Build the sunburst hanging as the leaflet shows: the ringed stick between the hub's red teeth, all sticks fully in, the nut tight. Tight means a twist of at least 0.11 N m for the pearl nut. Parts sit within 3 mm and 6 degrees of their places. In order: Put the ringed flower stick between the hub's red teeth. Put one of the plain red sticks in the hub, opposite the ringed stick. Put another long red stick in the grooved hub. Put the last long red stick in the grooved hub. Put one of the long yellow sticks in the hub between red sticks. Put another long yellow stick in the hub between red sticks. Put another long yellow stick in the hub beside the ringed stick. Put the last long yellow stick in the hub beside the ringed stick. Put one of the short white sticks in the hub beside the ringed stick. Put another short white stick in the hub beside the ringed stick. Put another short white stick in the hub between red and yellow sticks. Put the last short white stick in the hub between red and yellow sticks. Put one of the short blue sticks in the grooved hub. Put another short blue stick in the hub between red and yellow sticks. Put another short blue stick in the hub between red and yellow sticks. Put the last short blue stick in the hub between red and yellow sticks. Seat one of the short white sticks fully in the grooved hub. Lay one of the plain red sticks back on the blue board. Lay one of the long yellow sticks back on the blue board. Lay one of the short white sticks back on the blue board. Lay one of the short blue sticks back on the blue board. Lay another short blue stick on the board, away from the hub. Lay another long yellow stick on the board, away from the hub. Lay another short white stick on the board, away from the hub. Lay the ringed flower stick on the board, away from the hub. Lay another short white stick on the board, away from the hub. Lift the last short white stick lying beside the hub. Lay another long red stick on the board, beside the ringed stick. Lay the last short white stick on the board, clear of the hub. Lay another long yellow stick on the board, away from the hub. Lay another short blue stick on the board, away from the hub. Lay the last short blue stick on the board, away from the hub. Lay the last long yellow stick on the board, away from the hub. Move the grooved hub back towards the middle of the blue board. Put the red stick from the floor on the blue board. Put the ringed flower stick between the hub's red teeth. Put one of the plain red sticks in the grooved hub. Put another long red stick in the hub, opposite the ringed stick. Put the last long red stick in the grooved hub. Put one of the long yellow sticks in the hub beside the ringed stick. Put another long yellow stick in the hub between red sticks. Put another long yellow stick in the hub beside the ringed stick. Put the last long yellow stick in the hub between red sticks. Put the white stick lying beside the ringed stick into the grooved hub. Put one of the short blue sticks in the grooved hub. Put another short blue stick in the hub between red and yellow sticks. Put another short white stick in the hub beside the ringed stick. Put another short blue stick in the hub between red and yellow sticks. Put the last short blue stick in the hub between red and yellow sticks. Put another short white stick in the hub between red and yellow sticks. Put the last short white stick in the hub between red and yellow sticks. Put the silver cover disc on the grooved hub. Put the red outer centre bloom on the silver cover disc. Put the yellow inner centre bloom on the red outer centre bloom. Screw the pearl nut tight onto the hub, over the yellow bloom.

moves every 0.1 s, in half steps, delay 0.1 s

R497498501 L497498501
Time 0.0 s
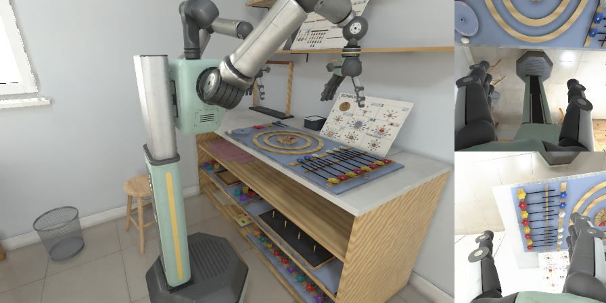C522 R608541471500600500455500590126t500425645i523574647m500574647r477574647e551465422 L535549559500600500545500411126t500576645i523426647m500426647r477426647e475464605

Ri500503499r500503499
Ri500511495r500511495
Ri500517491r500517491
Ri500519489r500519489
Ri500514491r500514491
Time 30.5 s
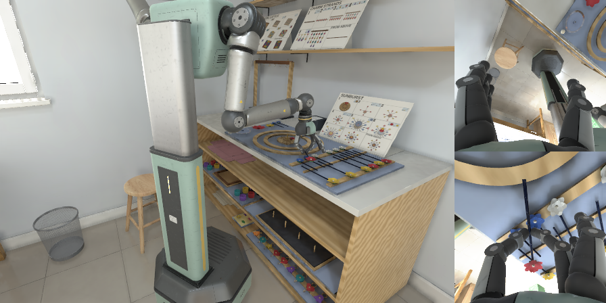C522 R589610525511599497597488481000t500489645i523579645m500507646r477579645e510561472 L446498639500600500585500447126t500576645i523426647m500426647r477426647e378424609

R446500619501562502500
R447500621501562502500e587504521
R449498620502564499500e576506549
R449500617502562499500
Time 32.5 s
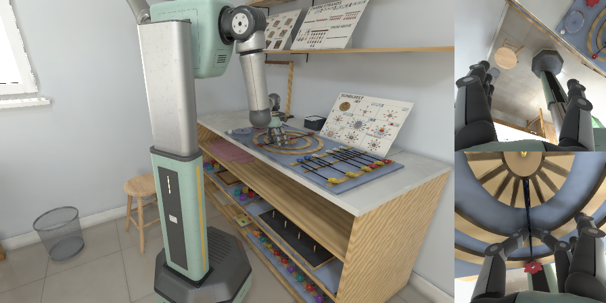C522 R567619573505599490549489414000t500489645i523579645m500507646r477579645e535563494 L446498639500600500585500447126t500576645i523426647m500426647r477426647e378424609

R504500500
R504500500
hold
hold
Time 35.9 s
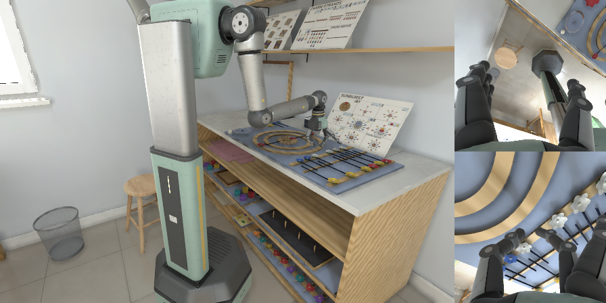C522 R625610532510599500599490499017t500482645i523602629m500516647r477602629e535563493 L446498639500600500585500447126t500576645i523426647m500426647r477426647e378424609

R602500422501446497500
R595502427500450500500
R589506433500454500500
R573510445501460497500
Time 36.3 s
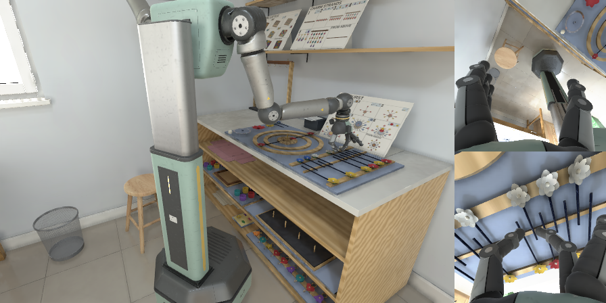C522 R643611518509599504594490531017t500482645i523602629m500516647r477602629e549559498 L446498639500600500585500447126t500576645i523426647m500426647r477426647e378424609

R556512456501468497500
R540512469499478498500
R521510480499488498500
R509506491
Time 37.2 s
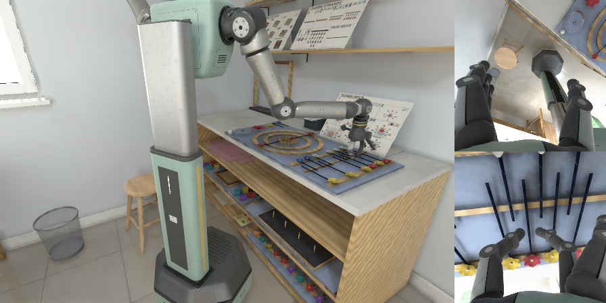C522 R653614511509599506587489548017t500482645i523602629m500516647r477602629e558555496 L446498639500600500585500447126t500576645i523426647m500426647r477426647e378424609

R495522498t500504500m500494500
R495522498500498500500t500504500
R497518499t500504500m500494500
Rt500504500m500494500
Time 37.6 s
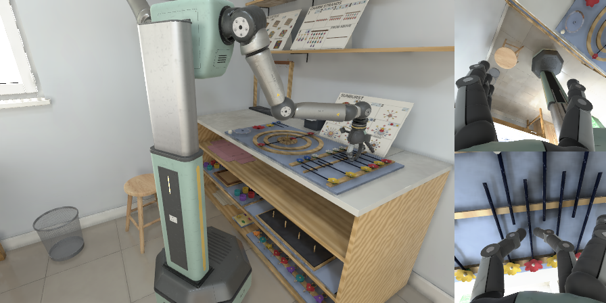C522 R653619511509599506586489549009t500485645i523602629m500511647r477602629e558555495 L446498639500600500585500447126t500576645i523426647m500426647r477426647e378424609

Rt500504501m500494500
Rt500504500
Rt500501499m500496498
Rt500504498i500497503m500492496r500497503
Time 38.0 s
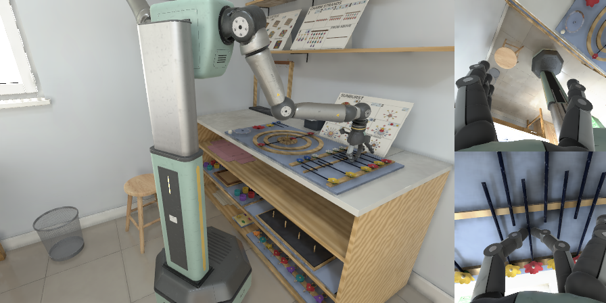C522 R653619511509599505586489549002t500488645i523602629m500508648r477602629e558555495 L446498639500600500585500447126t500576645i523426647m500426647r477426647e378424609

Rt500505497i500494505m500489494r500494505
Rr500494505
Rt500506498i500494505m500490496r500494505
Ri500494505m500491496r500494505
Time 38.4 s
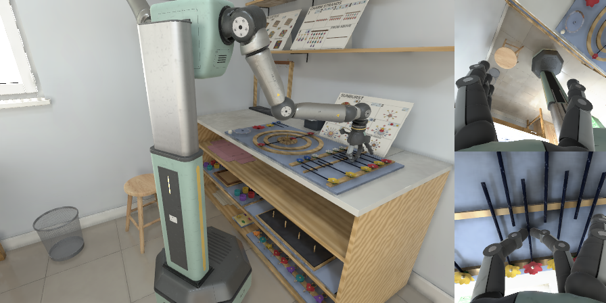C522 R653619511509599505586489549000t500488644i523597634m500506646r477597634e558555495 L446498639500600500585500447126t500576645i523426647m500426647r477426647e378424609

Ri500493505r500493505
Ri500493505r500493505
R499490498r500493504
R500478500i500495503r500493504
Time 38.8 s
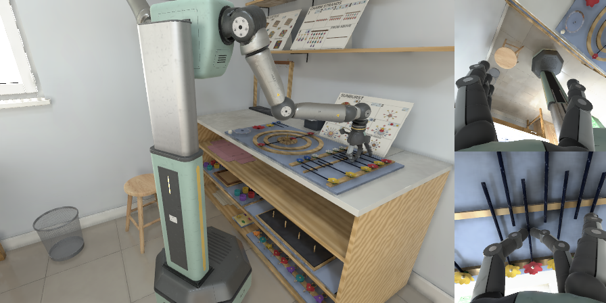C522 R653618511509599505586489549000t500488644i523589640m500506646r477589640e558555495 L446498639500600500585500447126t500576645i523426647m500426647r477426647e378424609

R498462501
R496452502500504500500r500494503
R489452510500512500500i500497501r500494503
R481456521500520500500
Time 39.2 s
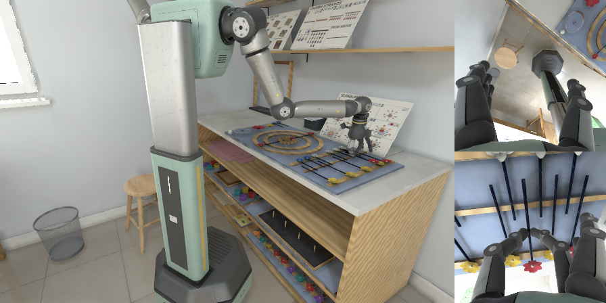C522 R652609512510599505588489545000t500488645i523585642m500506646r477582643e557556497 L446498639500600500585500447126t500576645i523426647m500426647r477426647e378424609

R469468536500534500500i500497502r500496502
R458480550500548500500i500495502
R447490567500562500500
R437496579498574501500i500498501
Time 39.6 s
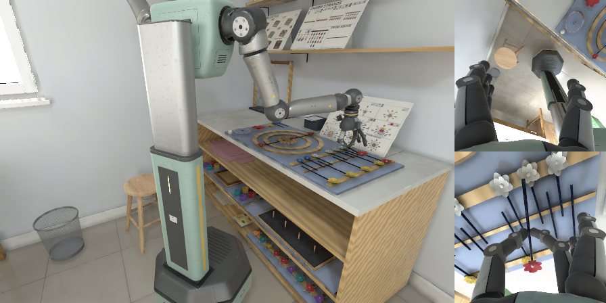C522 R643605523511599502599489512000t500488645i523580644m500506646r477578645e550558498 L446498639500600500585500447126t500576645i523426647m500426647r477426647e378424609

R430498592498584501500i500498501
R425500596500590500500
R422500598500594500500
R424498599500594500500
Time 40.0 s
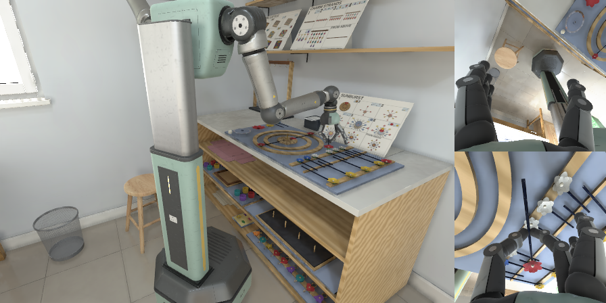C522 R627605544510599494585489448000t500488645i523578645m500506646r477578645e548559496 L446498639500600500585500447126t500576645i523426647m500426647r477426647e378424609

R423498600500594500500
R423498600500592500500
R423498600500594500500e513488556
R423498597500594500500
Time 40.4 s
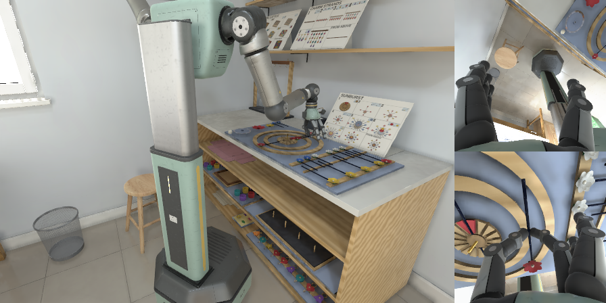C522 R610605566504599489530488405000t500488645i523578645m500506646r477578645e552557504 L446498639500600500585500447126t500576645i523426647m500426647r477426647e378424609

R420498599501594502500
R422498598501594502500
R425498596500592500500
R428498592500588500500
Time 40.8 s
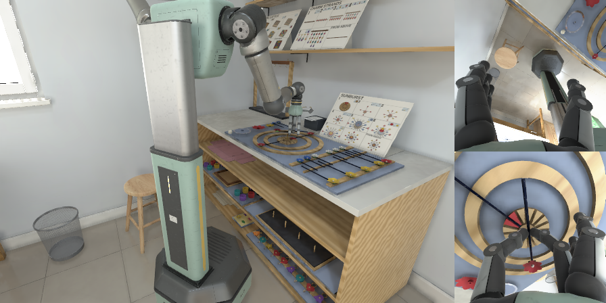C522 R593605588495599489461488409000t500488645i523578645m500506646r477578645e552552520 L446498639500600500585500447126t500576645i523426647m500426647r477426647e378424609

R434508583500578500500
R443520569500568500500
R455530554500554500500
R466534539500540500500e454470568
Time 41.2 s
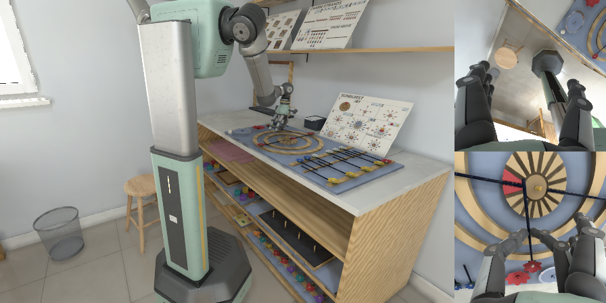C522 R581609604491599493420488441000t500488645i523578645m500506646r477578645e544547536 L446498639500600500585500447126t500576645i523426647m500426647r477426647e378424609

R478528522500526500500e465476551
R488518511500514500500e479486529
R496508502e489492514
hold
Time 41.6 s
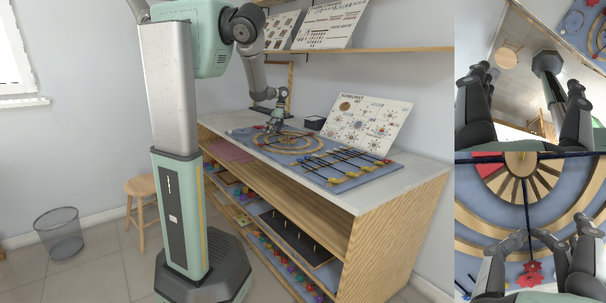C522 R577614608489599494413488452000t500488645i523578645m500506646r477578645e539544543 L446498639500600500585500447126t500576645i523426647m500426647r477426647e378424609

R500498496
hold
hold
hold
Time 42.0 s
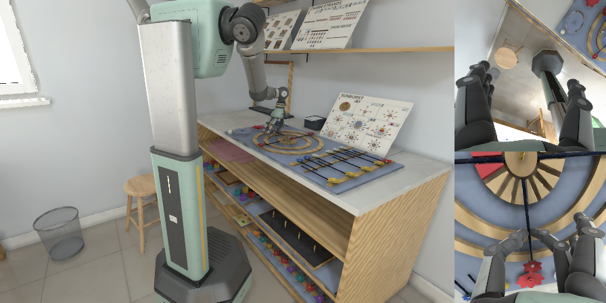C522 R577614608490599494413488452000t500488645i523578645m500506646r477578645e539544543 L446498639500600500585500447126t500576645i523426647m500426647r477426647e378424609

hold
Rt500507497m500492497
hold
R500496496
hold
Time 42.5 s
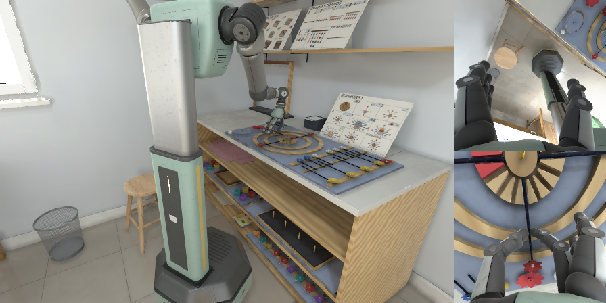C522 R577614608490599494413488451000t500489644i523578645m500507647r477578645e539544543 L446498639500600500585500447126t500576645i523426647m500426647r477426647e378424609

hold
R500508496
R500516496
R498518496
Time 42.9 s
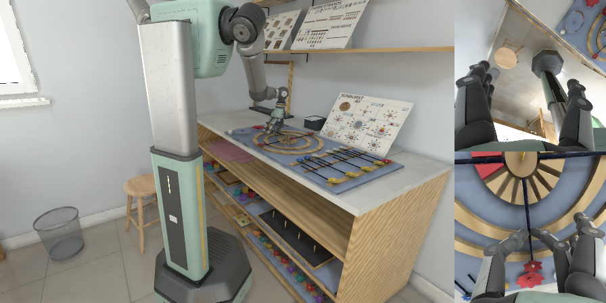C522 R577616607489599494413488451000t500489644i523578645m500507647r477578645e538544544 L446498639500600500585500447126t500576645i523426647m500426647r477426647e378424609

R499514498
R501510497
R500506496
R501502493
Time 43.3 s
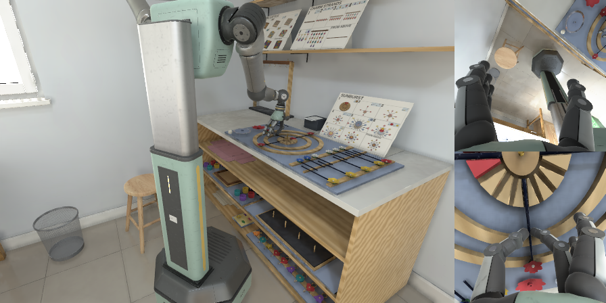C522 R577618608490599494413488452000t500489644i523578645m500507647r477578645e537544544 L446498639500600500585500447126t500576645i523426647m500426647r477426647e378424609

R503498492
hold
hold
hold
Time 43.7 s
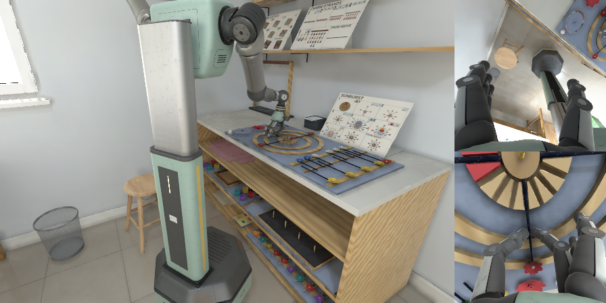C522 R577618607490599494413488451003t500487644i523578645m500508647r477578645e537544544 L446498639500600500585500447126t500576645i523426647m500426647r477426647e378424609

Rt500503499m500495498
Rt500499500m500499500
Rm500501500
Rt500499500
Rt500499500m500501500
Rt500499500m500501500
Rt500495500i500502499m500506500r500502499
Rt500493500i500513493m500509499r500513493
Ri500518489m500507499r500518489
Rt500497500i500519488r500518488
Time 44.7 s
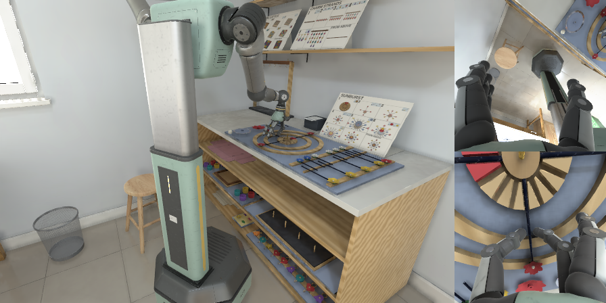C522 R577619607490599494413488452016t500482645i523588640m500515647r477588640e537544544 L446498639500600500585500447126t500576645i523426647m500426647r477426647e378424609

Ri500513491r500512491
Rt500501500i500508494r500508493
R500494496i500504497r500505496
R501484497
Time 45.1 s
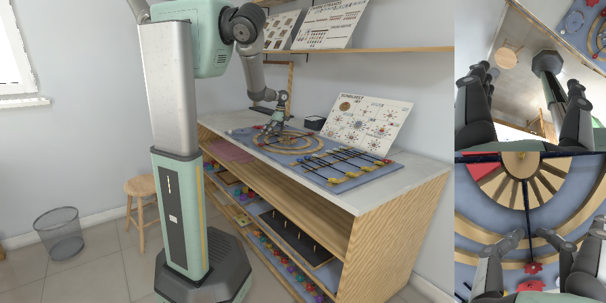C522 R577618607489599494413488451017t500481645i523601631m500516646r477601630e537544544 L446498639500600500585500447126t500576645i523426647m500426647r477426647e378424609

R504472496500498500500r500502499
R508464494500494500500i500502498
R515464486500488500500
R526466476502478499500
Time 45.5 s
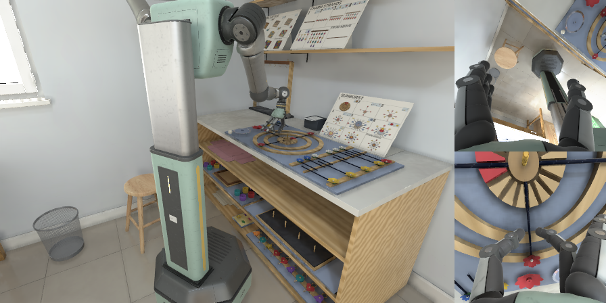C522 R580611605491599494417489445017t500482645i523601631m500516646r477603629e541545541 L446498639500600500585500447126t500576645i523426647m500426647r477426647e378424609

R539474462500464500500i500503497
R553486451501452502500
R568494439501438502500
R581498430501426502500
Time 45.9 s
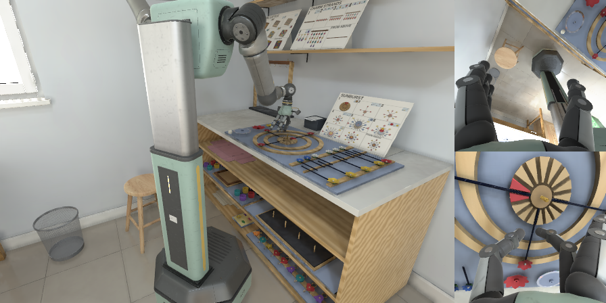C522 R592608594494599490446488417017t500482645i523601631m500516646r477602629e549548531 L446498639500600500585500447126t500576645i523426647m500426647r477426647e378424609

R590498421500416500500
R594500416502412499500
R595500414503412501500
R597498413501410502500
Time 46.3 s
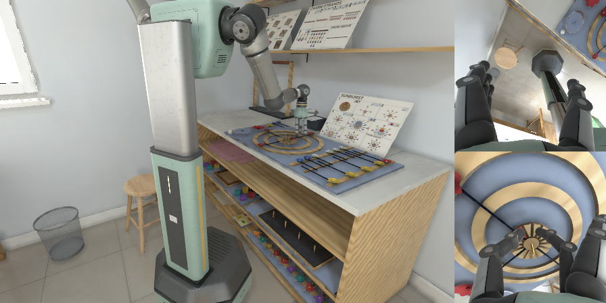C522 R611608578499599489501489401017t500482645i523601631m500516646r477602629e555552518 L446498639500600500585500447126t500576645i523426647m500426647r477426647e378424609

R596498416502410499500
R594500416502412499500
R595500414502410499500
R596500416502410499500
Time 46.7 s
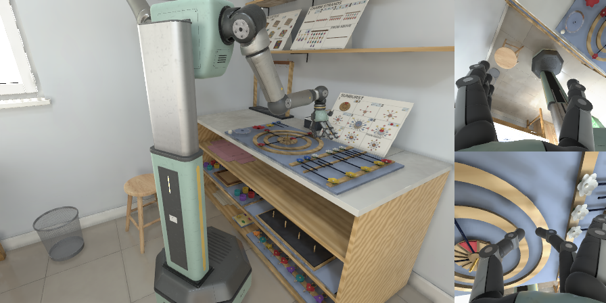C522 R632608560506599491564489424017t500482645i523601631m500516646r477602629e558553510 L446498639500600500585500447126t500576645i523426647m500426647r477426647e378424609

R595500414502412499500
R596498416502412499500
R594498416501412497500
R593498417501412497500
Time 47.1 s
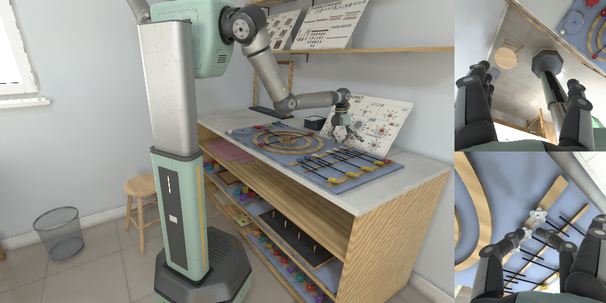C522 R654608542510599498597489480017t500482645i523601631m500516646r477602629e565550506 L446498639500600500585500447126t500576645i523426647m500426647r477426647e378424609

R585502424502418499500
R575508435502430499500
R561514447500442500500
R546516459500456500500
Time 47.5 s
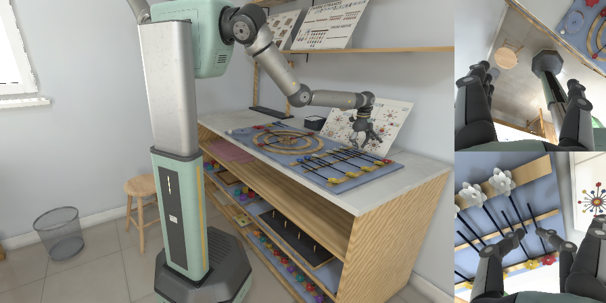C522 R671611528510599504593490534017t500482645i523601631m500516646r477602629e579540501 L446498639500600500585500447126t500576645i523426647m500426647r477426647e378424609

R529516469502470499500
R515512481501482497500
R506506490499492498500
hold
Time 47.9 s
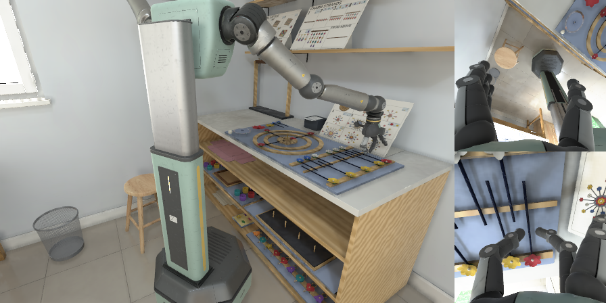C522 R676614523509599505587489549017t500482645i523601631m500516646r477602629e586533499 L446498639500600500585500447126t500576645i523426647m500426647r477426647e378424609

hold
hold
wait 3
R494496501
hold
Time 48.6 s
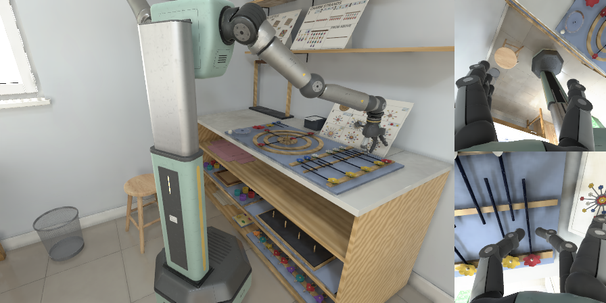C522 R676614523510599505587489548017t500482645i523601631m500516646r477602629e586533499 L446498639500600500585500447126t500576645i523426647m500426647r477426647e378424609

hold
hold
R499510498t500503500i500502498m500497500
R499522498t500504500m500495500
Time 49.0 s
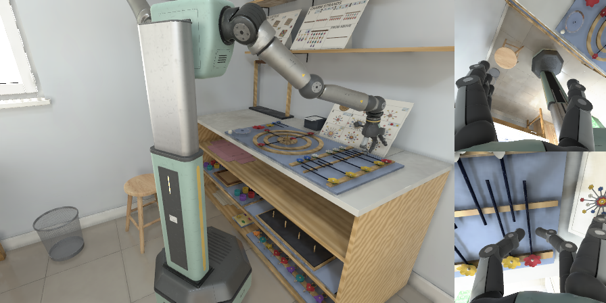C522 R676615523509599505587489548016t500482645i523600631m500516646r477602629e586533499 L446498639500600500585500447126t500576645i523426647m500426647r477426647e378424609

R497522499
R497516499t500504500m500495500
R497508499t500504500m500495500
Rm500495500
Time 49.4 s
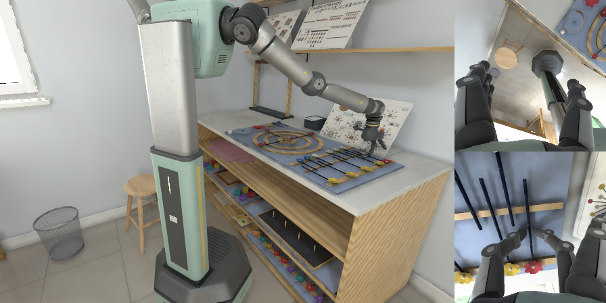C522 R676619523509599505587489548007t500486644i523600632m500511647r477602629e588530500 L446498639500600500585500447126t500576645i523426647m500426647r477426647e378424609

Rt500503501m500495500
Rt500504501m500495500
Rt500501500m500497499
Rt500504498i500501499m500493496r500498502
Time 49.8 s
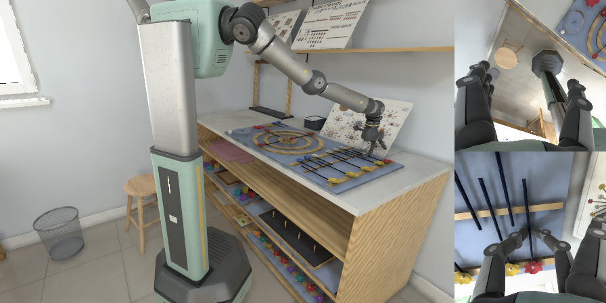C522 R676619523509599505587489548002t500488645i523600632m500508647r477602629e588530500 L446498639500600500585500447126t500576645i523426647m500426647r477426647e378424609

Rt500505497i500496503m500490495r500494505
Ri500494505m500491495r500492506
Rt500506498i500493505m500490496r500493506
Ri500496503r500494505
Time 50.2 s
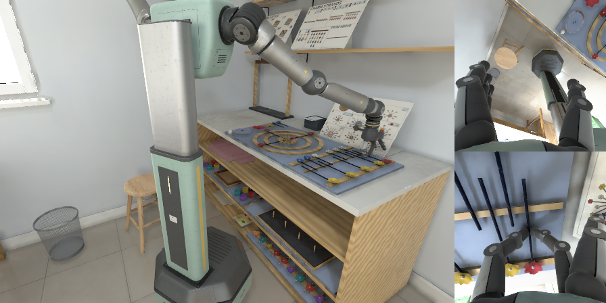C522 R676619523509599505587489548001t500488644i523594637m500507646r477596635e588530500 L446498639500600500585500447126t500576645i523426647m500426647r477426647e378424609

Ri500497502r500493504
R497494499i500496503
R497484499
R496466500
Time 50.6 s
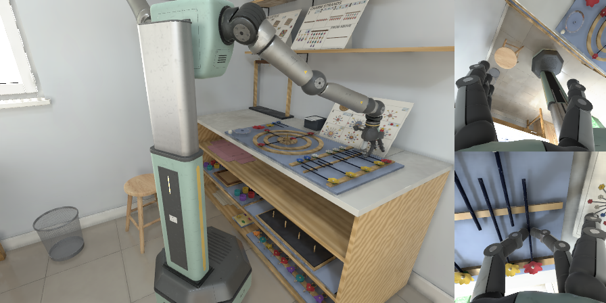C522 R676618523509599505587489548000t500488645i523589640m500507646r477585642e587531499 L446498639500600500585500447126t500576645i523426647m500426647r477426647e378424609

R492456502t500507497i500499500m500491496
R477464507
R460476518
R434486533
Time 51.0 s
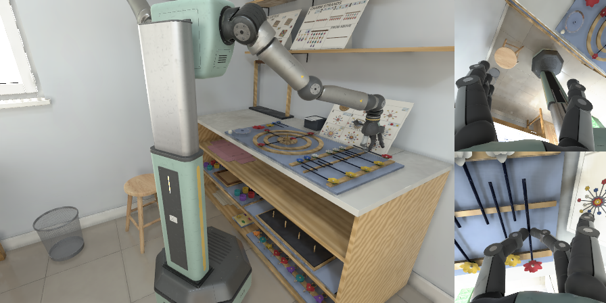C522 R673611525510599505587489548000t500489644i523585643m500507646r477584643e580539499 L446498639500600501585500447126t500576645i523426647m500426647r477426647e378424609

R413490544
R396494552
R388496557
R384498559
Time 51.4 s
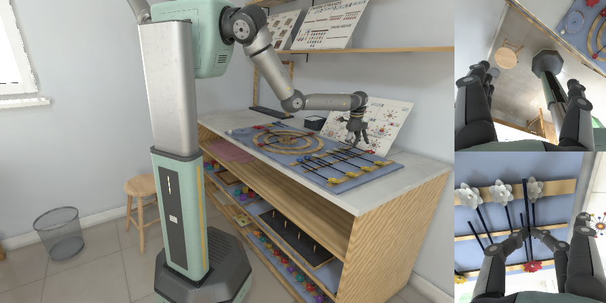C522 R654609535510599505587488548000t500489644i523583644m500507646r477584643e560553503 L446498639500600500585500447126t500576645i523426647m500426647r477426647e378424609

R385500560
R387500559
R388500559501500502500
R388504559
